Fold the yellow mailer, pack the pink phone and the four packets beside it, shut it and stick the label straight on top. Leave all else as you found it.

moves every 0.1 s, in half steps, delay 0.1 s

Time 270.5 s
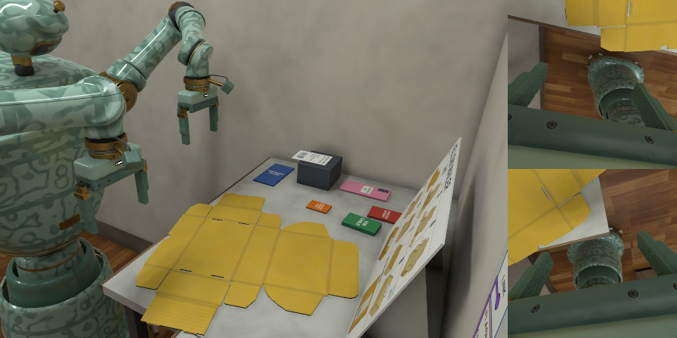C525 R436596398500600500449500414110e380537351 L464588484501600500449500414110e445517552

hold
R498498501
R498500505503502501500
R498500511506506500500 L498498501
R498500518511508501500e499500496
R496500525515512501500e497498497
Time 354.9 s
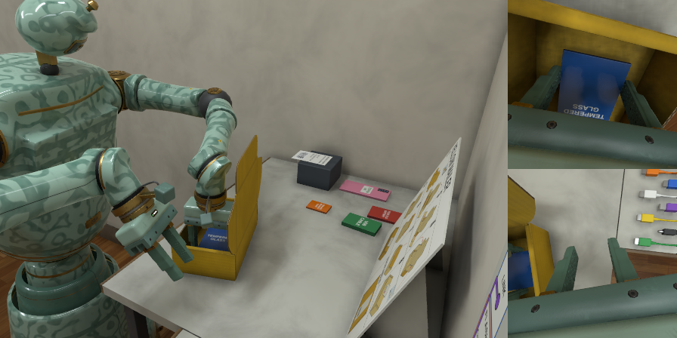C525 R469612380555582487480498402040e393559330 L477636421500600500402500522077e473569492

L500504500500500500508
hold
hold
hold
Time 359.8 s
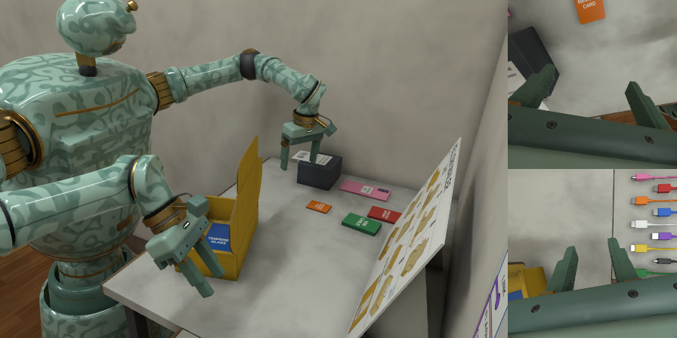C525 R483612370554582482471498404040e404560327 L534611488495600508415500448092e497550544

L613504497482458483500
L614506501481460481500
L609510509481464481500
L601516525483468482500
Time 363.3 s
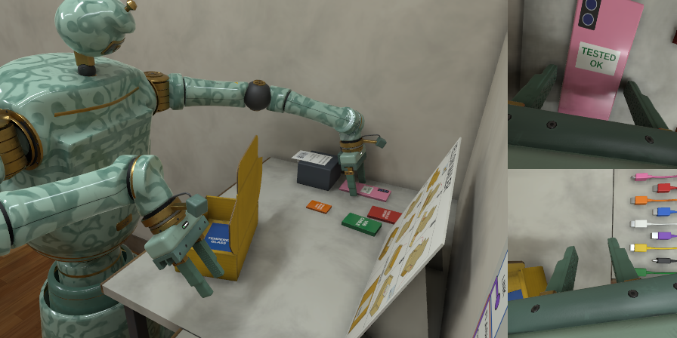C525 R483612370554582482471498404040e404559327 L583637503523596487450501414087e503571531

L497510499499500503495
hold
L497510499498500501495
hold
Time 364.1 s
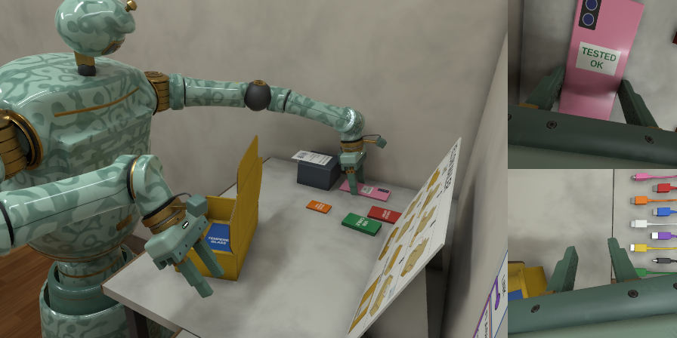C525 R483612370554582482471498404040e404559327 L583637503523597488450501414070e503571531

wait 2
L494478494
L487446486
L473414463500502500500
L453404442e494440525
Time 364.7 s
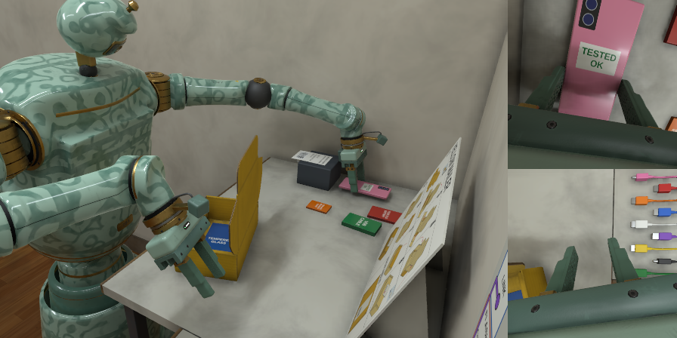C525 R484612370554582482471498404040e404560327 L582632501522597487450500414070e503569533

L433414428501502504500e492440520
L414434428503506508500
L393450448509514514500
L376462477513520521500
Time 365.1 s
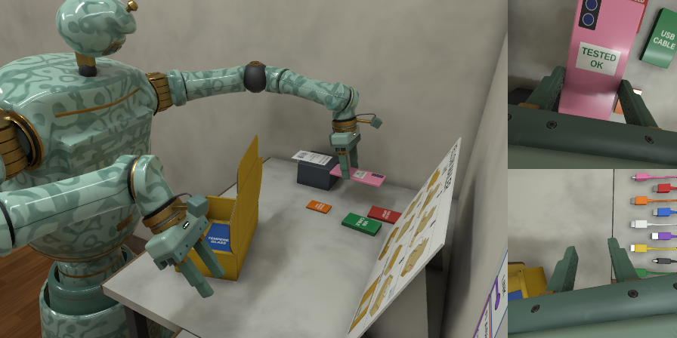C525 R483612370554582482471498404040e404560327 L569615487520597488448500415070e501557538

L368474503517526526500
L364482521522528526500e482468529
L364486529524530526500
L365486531523534524500
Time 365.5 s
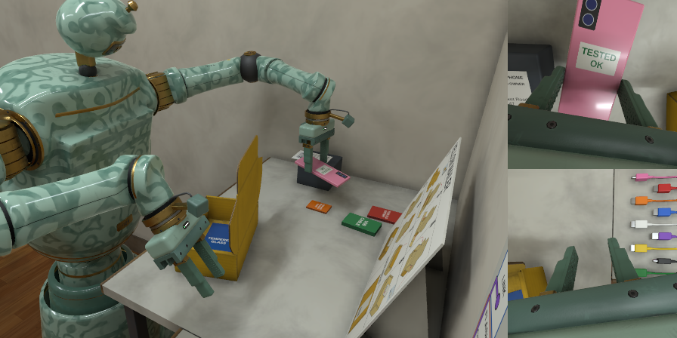C525 R483612370554582482471498404040e404560327 L541610486503600498433501425070e497550545

L365486525522536520500
L369486517517536513500
L369486507511538509500
L371488493504540505500
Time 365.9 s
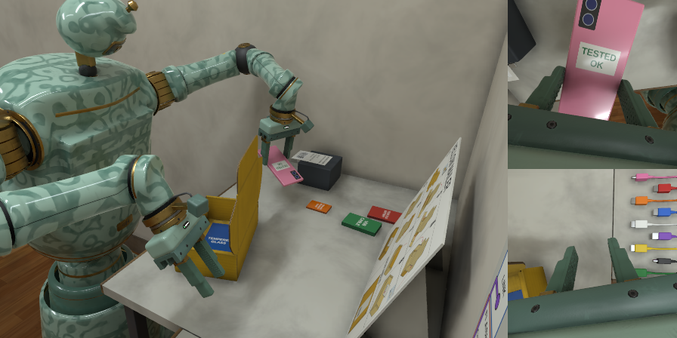C525 R483612370554582482471498404040e404560327 L513607490492599514416501445070e493546550

L380496465496544499500
L395504434486546496500
L423512404476546498500
L449520382468544498500
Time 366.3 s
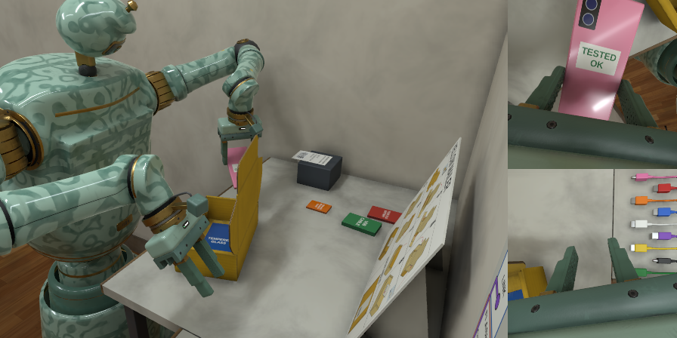C525 R483611370554582482471498404040e404560327 L490607485497599515404501470070e494543546

L471524371464542500500
L485526363463538502500
L495526362461534505500
L501522373463530504500
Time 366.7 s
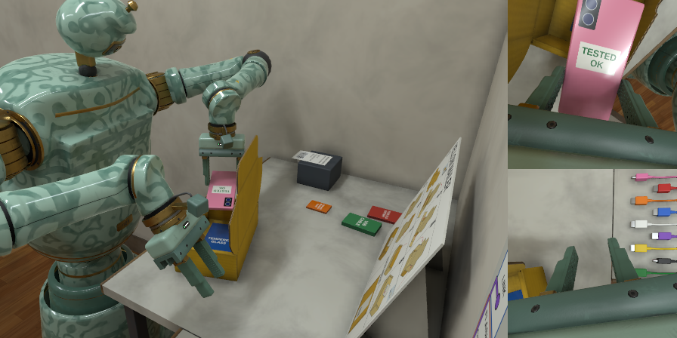C525 R483612370554582482471498404040e404559327 L481612456499600491400500506070e502550529

L501512422475518502500
L499502471
L499498496
hold
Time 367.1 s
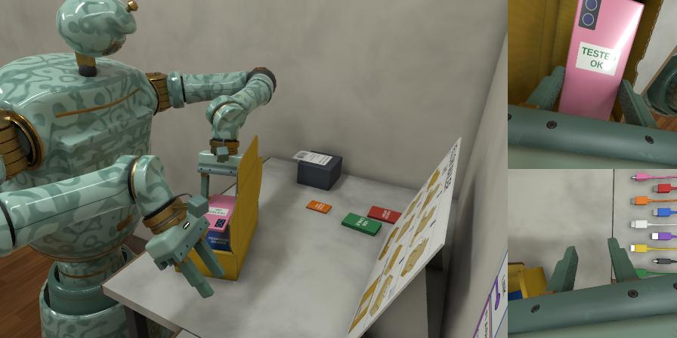C525 R483612370554582482471498404040e404559327 L481616438495597475402500520070e505560521

L500504500
L500530500
L498558501
L498574501
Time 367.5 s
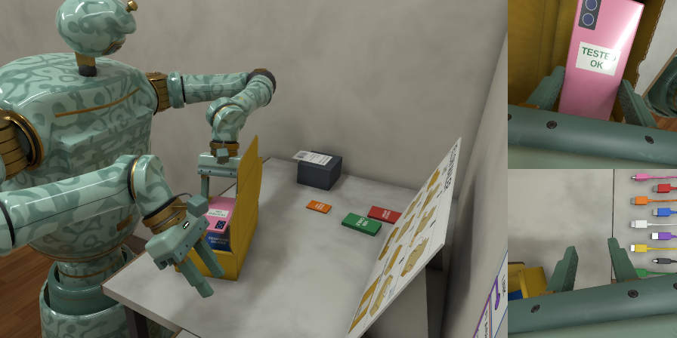C525 R483612370554582482471498404040e404559327 L481619438495597475402500520070e505562521

L498570501
L499550503
L499526503
L500514500
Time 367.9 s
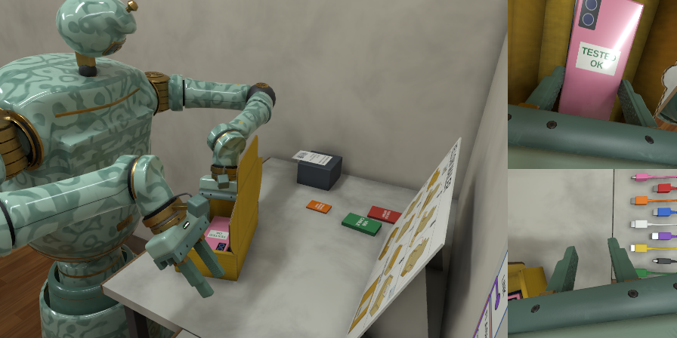C525 R483612370554582482471498404040e404560327 L481633438495597475402500520070e505572520

L498510501500500500510
L498504501500500500507
hold
hold
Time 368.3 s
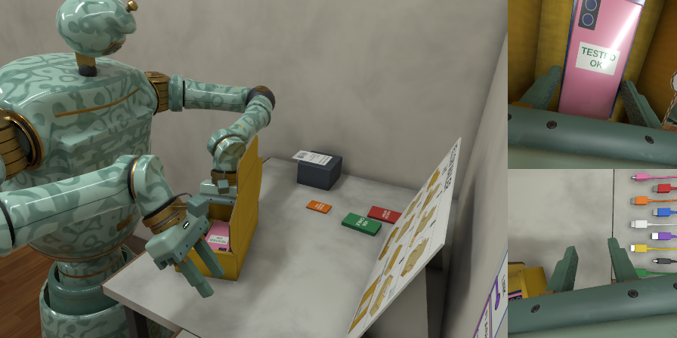C525 R483612370554582482471498404040e404560327 L481636438495597475402500520077e504573520

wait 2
L500464500
L501426502
L497398510502498499500
L494390525508494499500
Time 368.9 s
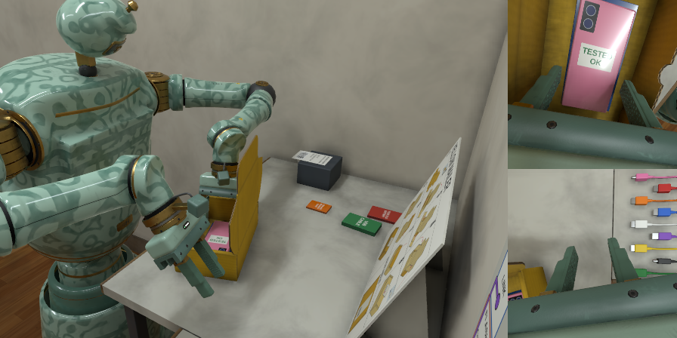C525 R483612370554582482471498404040e404560327 L481628438495597475402500520077e505568521

L487414566522484497500
L481444606537472496500
L483470630544464498500
L495482635544462500500
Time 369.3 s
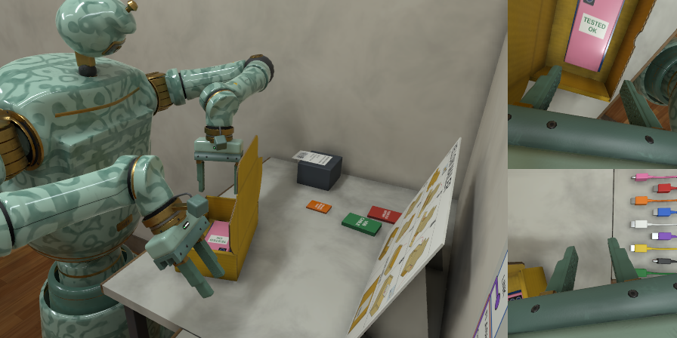C525 R483612370554582482471498404040e404560327 L479610451499599488400500508077e503549526

L524492627539464504500
L555496617531468504500
L584502596522472503500
L602508577516476503500
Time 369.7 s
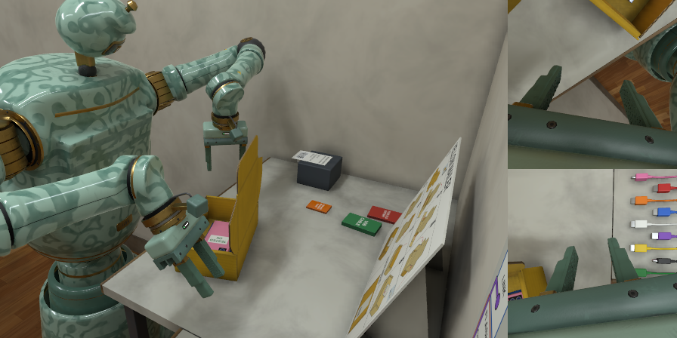C525 R483612370554582482471498404040e404560327 L483607478497599514402500481077e496541541

L614514554509480501500
L618516536502482499500
L622520511494478496500
L623526488489474493500
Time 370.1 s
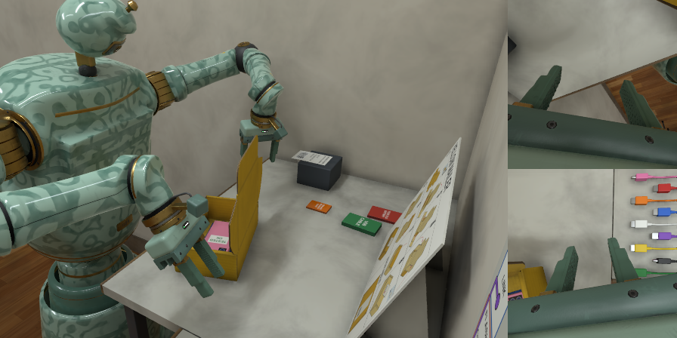C525 R483612370554582482471498404040e404560327 L507610491492598518406499465077e494546550

L621530465486472490500
L618530449483470487500
L613530436480468484500
L609532429479468482500
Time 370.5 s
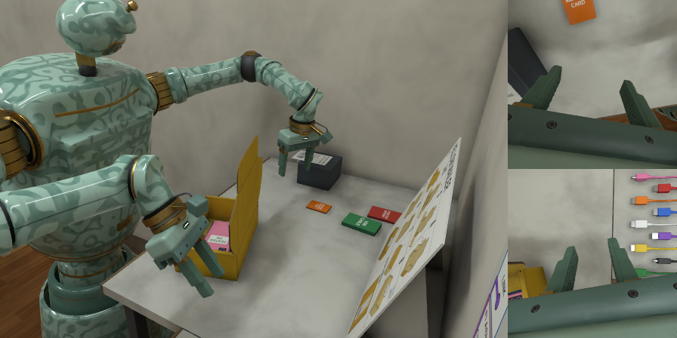C525 R483612370554582482471498404040e404560327 L533615485494600507415499447077e499552542

L606532420478468480500
L602530415478468478500
L598528409480468477500
L589526415481470477500e509528410
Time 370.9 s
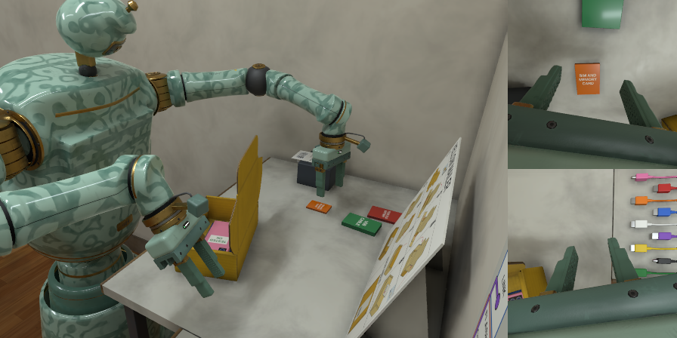C525 R483612370554582482471498404040e404559327 L556622468507599492430499428077e504559526

L555518445488480483500
L519506481
hold
hold
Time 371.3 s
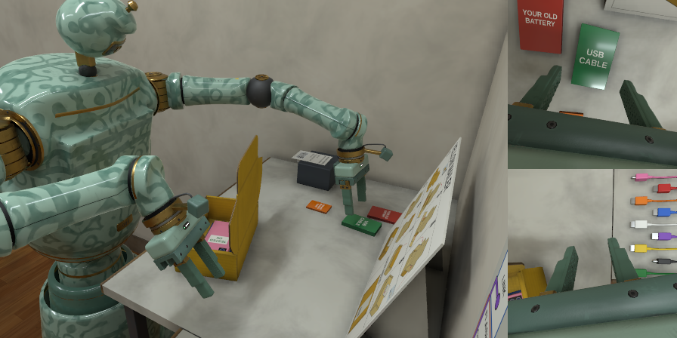C525 R484612369554582482471498404040e404559327 L569625456519597486441500419077e505563513

L503528497500500500497
L505552496
L503550497
L499530498
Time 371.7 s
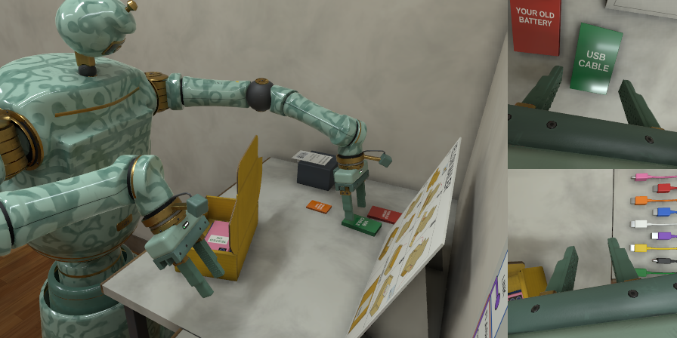C525 R483612370554582482471498404040e404560327 L569631456519597486441500419074e505567511

L498516501
L498510501
L500506500
L500506500
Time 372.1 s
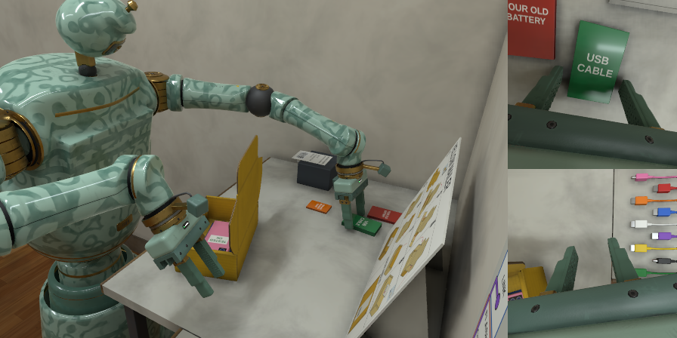C525 R483612370554582482471498404040e404559327 L569636456519597486441500419074e505570510

L498506501
L498506501
hold
hold
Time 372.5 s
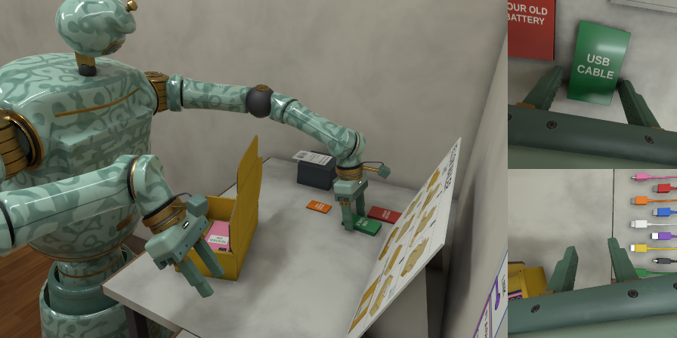C525 R483611370554582482471498404040e404559327 L569637456520597486441500419074e505570510

L498506501500500500495
hold
L497504499499500503495
hold
